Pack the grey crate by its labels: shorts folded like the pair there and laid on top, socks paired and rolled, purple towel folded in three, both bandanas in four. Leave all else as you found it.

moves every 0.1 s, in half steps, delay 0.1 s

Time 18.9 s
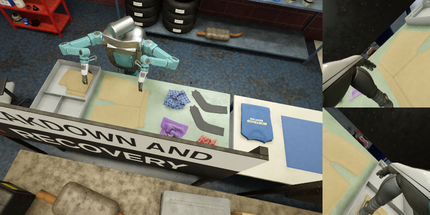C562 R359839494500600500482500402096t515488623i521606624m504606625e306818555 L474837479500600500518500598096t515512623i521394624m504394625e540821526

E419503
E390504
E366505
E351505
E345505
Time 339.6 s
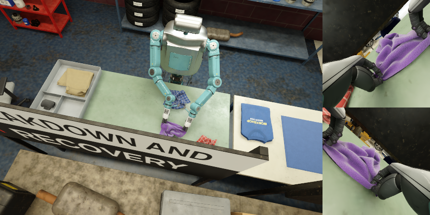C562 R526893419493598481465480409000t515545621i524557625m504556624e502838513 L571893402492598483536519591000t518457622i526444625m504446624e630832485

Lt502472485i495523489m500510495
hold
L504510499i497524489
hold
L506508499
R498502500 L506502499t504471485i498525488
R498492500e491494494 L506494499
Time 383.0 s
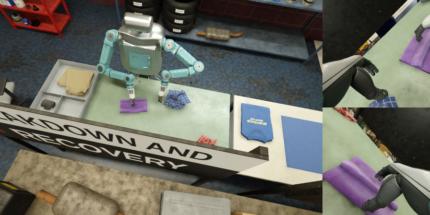C562 R453886465501599489509489401083t515498624i521596626m504595625e384846527 L516861462500600500518500598055t516489624i521419625m504418625e590813508

Ri500506499
Ri500503499m500503500 Lt500496500
Lt500494500i500505500m500502500
Lt500499500i501500500m500501500
Lt499500500i500499500
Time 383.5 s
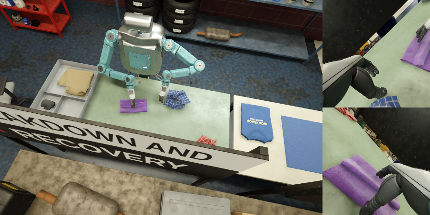C562 R453887465501599489509488401096t515489623i521604625m504606625e384847528 L517861462500600500518500598044t516483624i521425625m504423625e592811509

hold
hold
R501506494t500499500i500502499m500501500
R500514490
R500516492
R501514496t500503501i500501500m500497500
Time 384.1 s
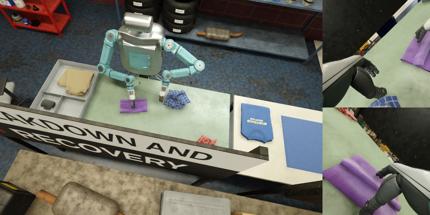C562 R453889464501599489509489401096t515488623i521602625m504606625e384847527 L517861462500600500518500598046t515484624i521423625m504423625e592811509

R500508502t500506502i500499500m500499500
R499502506t500503501i500501500m500498500
R499500506t500502501i500499500
R499500506t500510502i500494501m500495500
R500500508498502500500t500502500i500498500m500498500
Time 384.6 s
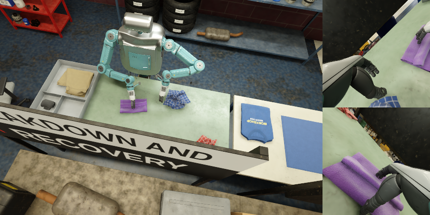C562 R453891464501599489509488401096t515492624i521602625m504604625e385848528 L517861462500600500518500598046t515484624i521423625m504423625e592811509

R500500508t500503500i500497500m500495500
R500500508498500500500t500501499i500498499m500495500
R500500508m500493500
R500500508498500500500t500503500i500497500
R500500508t500504500i500495500m500495500
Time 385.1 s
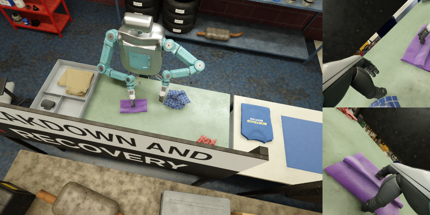C562 R453890466501599487508487401083t515498625i521595625m504597625e384848530 L517861462500600500518500598046t515484624i521423625m504423625e592811509

R500502508496500499500t500504500i500495500m500495500
R499502506t500506500i500496500m500495500
R499500506496500501500t500503500i500495500m500495500
R500498508496500501500t500505500i500495500m500495500
R500500510i500496500m500495500
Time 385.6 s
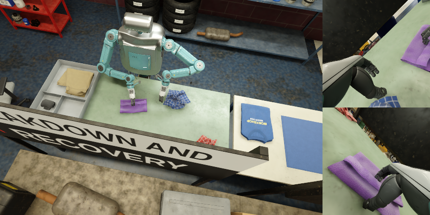C562 R452891468501599484508484402070t515504625i521589625m504589625e383849532 L517861462500600500518500598046t515484624i521423625m504423625e592811509

R500500508496500499500t500506500i500495500m500495500
R500500508494500499500t500508500i500495500m500495500
R500500508492500500500t500505500i500495500m500495500
R500500508492500500500t500503500i500495500m500495500
R500500510490500500500t500505500i500495500m500495500
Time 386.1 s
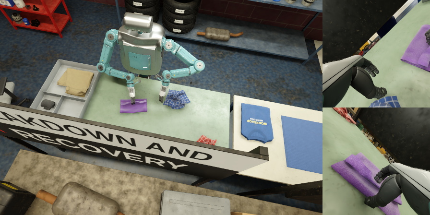C562 R452890470502598479508479403054t515512625i521581625m504582625e382850534 L517861462500600500518500598046t515484624i521423625m504423625e592811509

R498500511487500498500t500508500i500495500m500495500
R498500511487500498500t500506500i500495500m500495500
R500500510486500499500t500504500i500495500m500495500
R500500510484500499500t500504500i500495500m500495500e492502514
Rt500504500i500496500m500495500e493500507
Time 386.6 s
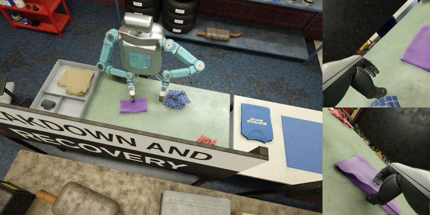C562 R452890472503595469508469405039t516519625i521574625m504574625e381852539 L517861462500600500518500598046t515484624i521423625m504423625e592811509

Rt500504499i500497499m500499499
Rt501514497i500490498m500495499
Rt500503499i500498500m500499500
Rt500508498i500495499m500497499
Rt499494501i500505501m500501500
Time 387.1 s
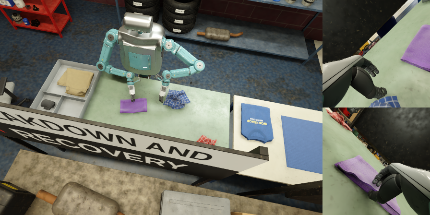C562 R452890473503593465508464407021t516530623i521565624m504568625e380852540 L517861462500600500518500598046t515484624i521423625m504423625e592811509

Rm500501501
R500492500t499493501i500505501m500503501
R500478498502498502500t500496501
R500468492508498500500t500496500i500504500m500504500
R501462486513500502500
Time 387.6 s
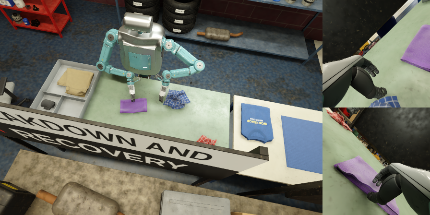C562 R452888473503594465508465407031t515524624i521570625m504570625e380851540 L517861462500600500518500598046t515484624i521423625m504423625e592811509

R501464473519500503500t500495500i500505500m500505500
R501474459525498501500
R498482443529500503500t500495500i500505500m500505500
R496486436529500503500m500503500e522466433
R498490433529500503500t500495500i500504500m500504500
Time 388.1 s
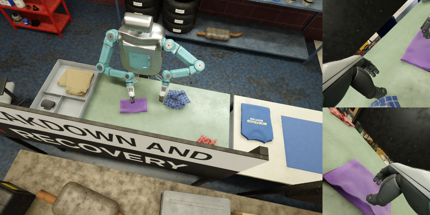C562 R452881465501599483509483402043t515518624i521576625m504576625e383847528 L517861462500600500518500598046t515484624i521423625m504423625e592811509

R498496437525500501500
R502506443521500502500t500496500i500503500m500503500
R502518447516500501500m500502500
R504524455512500500500i500502500m500502500
R504522465508500500500
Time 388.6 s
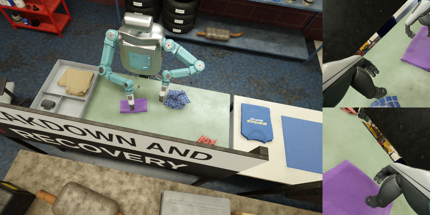C562 R452882450499600505510505401053t515513624i521581625m504581625e391839515 L517861462500600500518500598046t515484624i521423625m504423625e592811509

R504516477506500501500i500501500m500501500
hold
hold
hold
R499508496498500500500i500499500m500499500
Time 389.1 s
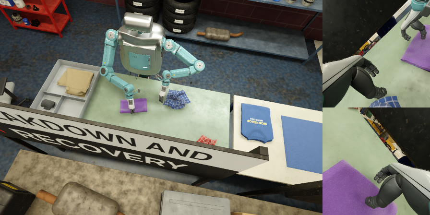C562 R453885445499599510510510401055t515512624i521582625m504582625e395838512 L517861462500600500518500598046t515484624i521423625m504423625e592811509

R499514494t500501500i500499500m500499500
R500518492498500498500t501505500i500497500
R500516492t500501500i500499500m500499500
R501510496
hold
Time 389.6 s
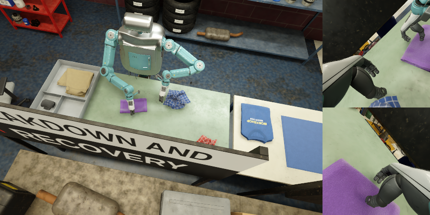C562 R453888443499600509510509401051t515515624i521580625m504581625e396839512 L517861462500600500518500598046t515484624i521423625m504423625e592811509

hold
R500500500
hold
R500506500
R500514502
R500518502
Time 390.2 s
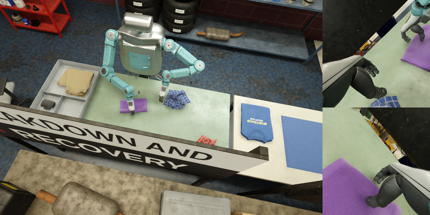C562 R453889443499600509510509401052t515513624i521580625m504581625e396839513 L517861462500600500518500598046t515484624i521423625m504423625e592811509

R498520502
R498518500
R500512500
hold
R498508502t501500501
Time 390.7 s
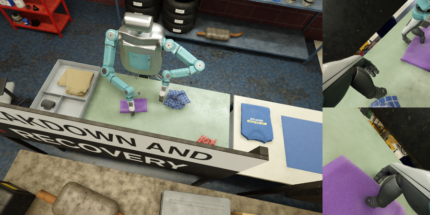C562 R453892443500600509510509401052t514513624i521580625m504580625e397840513 L517861462500600500518500598046t515484624i521423625m504423625e592811509

R498506502t501503500i500499500m500499500
R497506505t501512499i500493499m500496499
R497506507t502521497i500487498m500493499
R498506509t503532492i500480496m500489497
R497506507t503531491i500481496m500488498
R499506506t503524492i500483496m500488498
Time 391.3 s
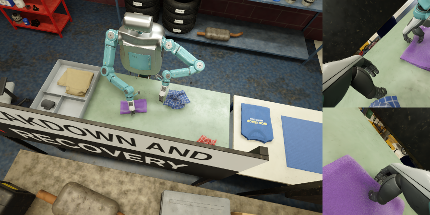C562 R453892445500600509510509401017t516535620i521564623m504571623e396840514 L517861462500600500518500598046t515484624i521423625m504423625e592811509

R499504506500500502500t501514496m500491499
R499504506502500502500t501508498i499491498m500494500
R499506506504500501500t500506499i499492499
R500508508t500502500i499494499m500497500
R498508509506500501500t500502500m500497500
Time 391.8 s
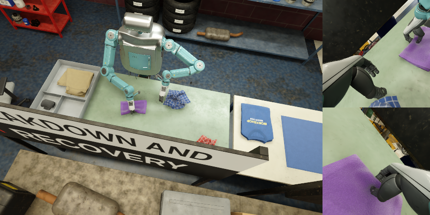C562 R453892445499599510510510401008t517540621i521562624m504564624e396841514 L517861462500600500518500598046t515484624i521423625m504423625e592811509

R498508511t500501501i500495499
R498506509506500501500t500508498i500490498m500495499
R498508509508500500500t501517494i500485495m500492498
R498508509508500500500t502523489i499480492m501489496
R500506508509500502500t503525488i499479491m501489496
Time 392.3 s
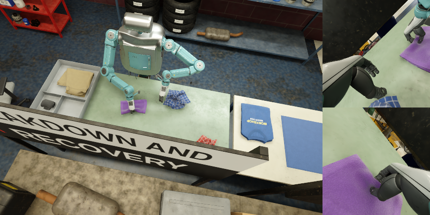C562 R452892447499599515510515402006t517540622i521561625m504562624e396840514 L517861462500600500518500598046t515484624i521423625m504423625e592811509

R499506506511500502500
R497506507510500500500t503525488i500479491m500490496
R497506507506500501500t503526487i499478491m500489495
hold
hold
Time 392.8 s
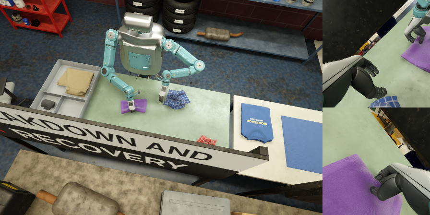C562 R452892449498598521510521403004t516540622i519560624m504560624e397839513 L517861462500600500518500598046t515484624i521423625m504423625e592811509

Rt504527487i503478491
Rm501489496 L500500498
hold
Rt505528486
Ri503477490
Rm500489495
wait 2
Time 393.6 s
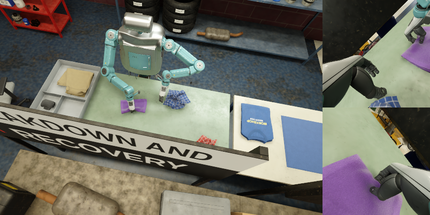C562 R452892449498598521510521403004t517540622i523559625m505559625e397839513 L517861461500600500518500598046t515484624i521423625m504423625e592811509

Rt502529485m501489495
hold
R500500500500500500500
R500494500
R502488498t501530485i495478490
R501472496
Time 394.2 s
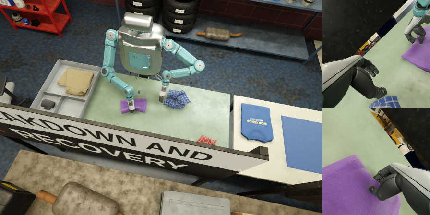C562 R452891449498598521509521403004t519539622i525558625m505559625e397839513 L517861461500600500518500598046t515484624i521423625m504423625e592811509

R501454494498500500500m500488495
R501444494
R500440492496500499500i496477489m500488494
R501440494496498499500m500488494
R499440494496498501500
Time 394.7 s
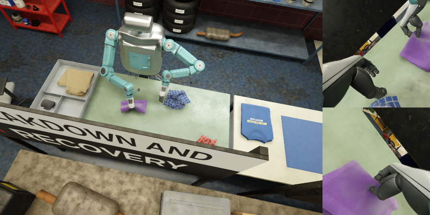C562 R453879447498598518510519402004t518540623i522559625m504558625e396836510 L517861461500600500518500598046t515484624i521423625m504423625e592811509

R499440496496498501500t502530485
R499440496i499476489
R499440496498496498500
R499442496496492499500
R497442496496490499500e489472484
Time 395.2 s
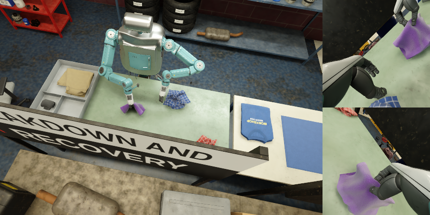C562 R452863446498599515513515402003t517540623i521559625m504558625e395831506 L517861461500600500518500598046t515484624i521423625m504423625e592811509

R497440496498490500500
R498440498498490500500
R498442498498488498500
R493442497498488498500e483464485
R493442497498490498500e477452484
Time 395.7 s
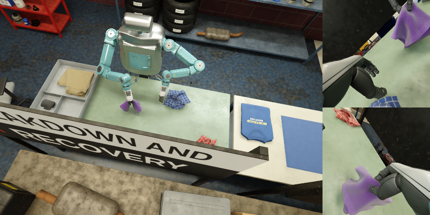C562 R452847445497599512522512403003t518540623i521559626m504558625e393824503 L517861461500600500518500598046t515484624i521423625m504423625e592811509

R494448499498492500500e483460487
R496460501498492500500e492476491
R498476500
hold
hold
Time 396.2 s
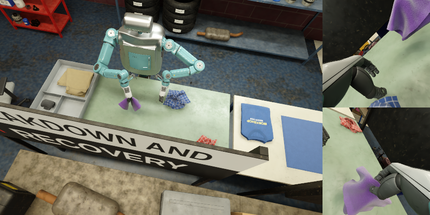C562 R450837444497599510528511405003t518540623i521559626m504558625e389816500 L517861461500600500518500598046t515484624i521423625m504423625e592811509

hold
hold
hold
hold
hold
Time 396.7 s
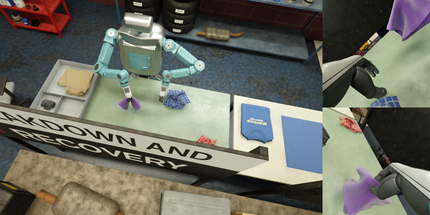C562 R450837444497599510528511405003t518540623i521559626m504558625e389816500 L517861461500600500518500598046t515484624i521423625m504423625e592811509

hold
hold
hold
hold
hold
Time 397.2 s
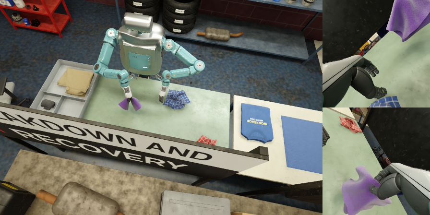C562 R450837445497599510528511405003t518540623i521559626m504558625e389816500 L517861461500600500518500598046t515484624i521423625m504423625e592811509

hold
hold
hold
hold
B500499501
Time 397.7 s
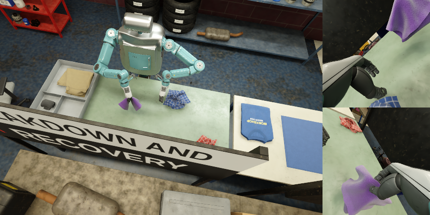C562 R450837445497599510528511405003t518540623i521559626m504558625e389816500 L517861461500600500518500598046t515484624i521423625m504423625e592811509

B498494505
B495486511
B493477517
B491469523
B489461529
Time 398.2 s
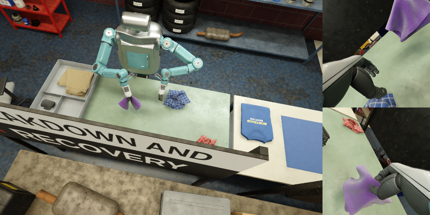C562 R449837447496599510532511406003t518540623i521559626m504558625e386816500 L515861467500600500514500599046t515484624i521423625m504423625e588811516

B487455534
B485449539
B484444543
B483440545
B483437547
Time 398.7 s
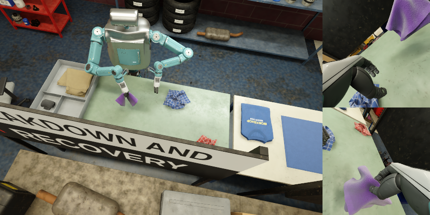C562 R440837457495599510545511412003t519540623i521559626m504558625e372816500 L503861486500600500500500600046t515484624i521423625m504423625e570811543

B483435549
Rt501530485 B482434550
B482435550
Rm501488494 B483436549
Ri498474488 B483439547
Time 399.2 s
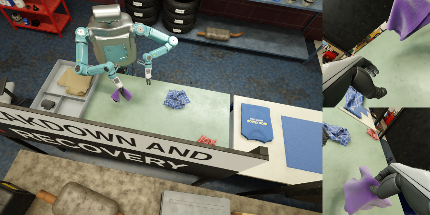C562 R427837467493599508561511422002t520541623i521560626m504557625e352816496 L483861508500600500481500598046t515484624i521423625m504423625e538811576

B484442544
B485447540
Rt499530484 B487452536
B488459532
B490466527
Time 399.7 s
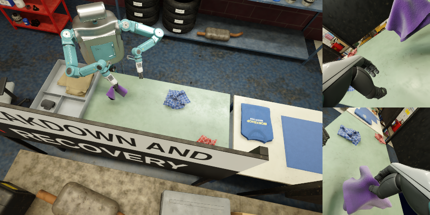C562 R415837473492599507573511433002t521541623i522560626m505557625e336816490 L464861522500600500465500594046t515484624i521423625m504423625e507811600

B492473521
B494481514
B496489508
hold
hold
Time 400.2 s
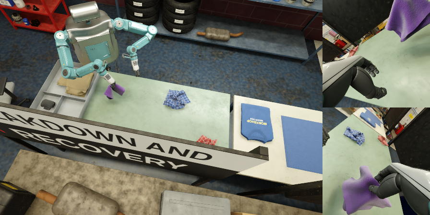C562 R411837475492599507577511437002t521541623i522560626m505557625e329816487 L456861527500600500460500592046t515484624i521423625m504423625e492811608

hold
hold
hold
hold
E497500
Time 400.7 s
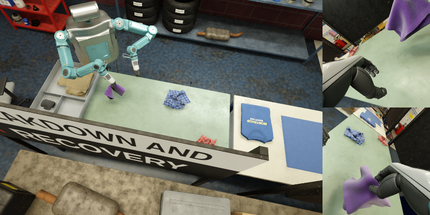C562 R411837475492599507577511437002t521541623i522560626m505557625e330816487 L457861527500600500460500592046t515484624i521423625m504423625e492811608

E479499
E449498
E419497
E401497
E404497
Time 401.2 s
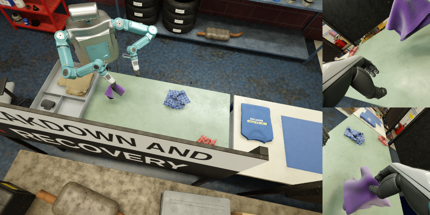C562 R411837475492599507577511437002t521541623i522560626m505557625e330816487 L457861527500600500460500592046t515484624i521423625m504423625e492811608

E426498
hold
hold
hold
hold
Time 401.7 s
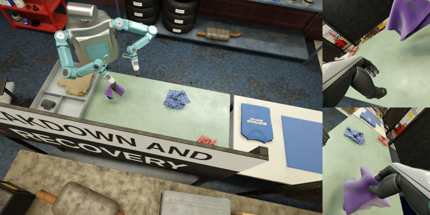C562 R411837475492599507577511437002t521541623i522560626m505557625e330816487 L457861527500600500460500592046t515484624i521423625m504423625e492811608

hold
hold
hold
hold
hold
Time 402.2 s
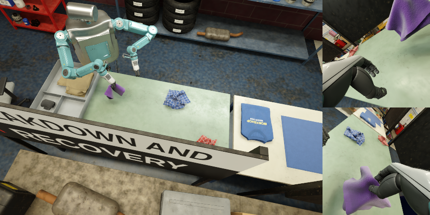C562 R411837475492599507577511437002t521541623i522560626m505557625e330816487 L457861527500600500460500592046t515484624i521423625m504423625e492811608

hold
hold
R498500498
R487496494500498500500
R474492489500496500500
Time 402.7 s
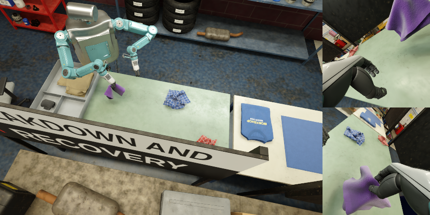C562 R411837475491599507577511437002t521541623i522560626m505557625e329816487 L457861527500600500460500592046t515484624i521423625m504423625e492811608

R459488481500494498500
R448484475500492498500
R442482474500492498500
R442482474498492498500
R442484474498490498500
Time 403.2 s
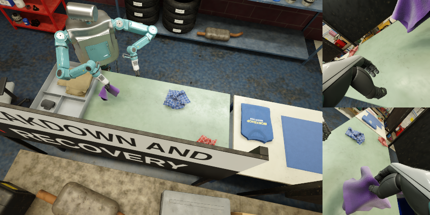C562 R398833470493600506581509442002t522541623i522560626m505557625e319816485 L457861527500600500460500592046t515484624i521423625m504423625e492811608

R440484474500490498500
R440486474500492500500
R440488476500492500500
R442488476500492498500
R440490474500490498500
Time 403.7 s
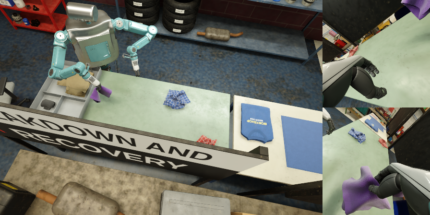C562 R383829463494600504585508449002t522541623i522560626m505556625e304815484 L457861527500600500460500592046t515484624i521423625m504423625e492811608

R440492476500490498500
R440492476500492498500
R440494476498492500500
R440496476498492500500
R438498478500492498500
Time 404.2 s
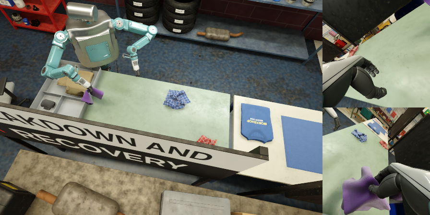C562 R367828456495600503589506456001t522542623i522560626m505556625e291814486 L457861527500600500460500592046t515484624i521423625m504423625e492811608

R436498477500492498500
R434500475500492500500
R432500475500492500500
R430500473500492498500
R425500472500494498500
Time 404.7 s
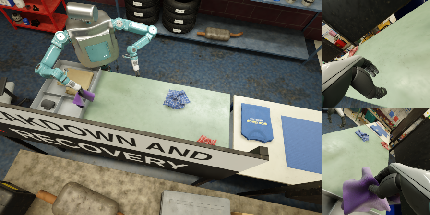C562 R350827450496600502592504462001t523542623i522560626m505556625e278812490 L457861527500600500460500592046t515484624i521423625m504423625e492811608

R423502472500494500500
R423502472500492500500
R423502472500492498500
R424500474498494498500
R426502476498494500500
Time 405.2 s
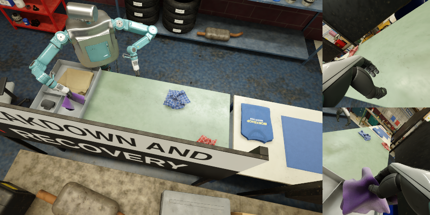C562 R330828442498600501595502468001t523542623i522560626m505556625e268810495 L457861527500600500460500592046t515484624i521423625m504423625e492811608

R428502476500492500500
R432504477500492500500
R437504481500494500500
R441504482500494498500
R445502485500492498500
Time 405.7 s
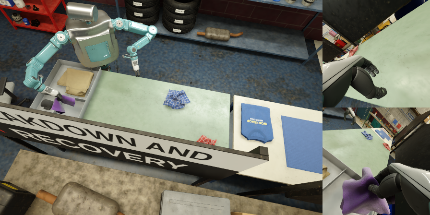C562 R312828436499600501597501474001t523542623i522560626m505556625e262807498 L457861527500600500460500592046t515484624i521423625m504423625e492811608

R452504488500492500500
R460504491498494500500
R469506494498494500500
R476512499500494500500
R482528500500496502500
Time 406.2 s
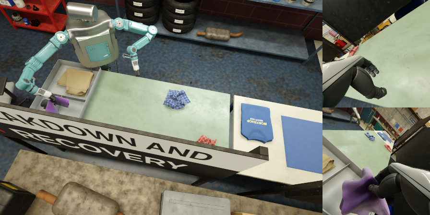C562 R301830433500600500598500480001t523542623i522560626m505555625e261806499 L457861527500600500460500592046t515484624i521423625m504423625e492811608

R484548502501500506500e488504512
R486566502501500506500
R490576503501500506500
R498576502501500506500
R506570499501500506500
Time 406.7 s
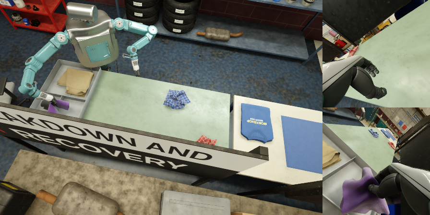C562 R297845434495600501598505481001t523542623i522560626m505555624e259808502 L457861527500600500460500592046t515484624i521423625m504423625e492811608

R518564496501500508500
R527560494503500510500
R533558493501500510500
R535556493501500508500
R536556495501500508500
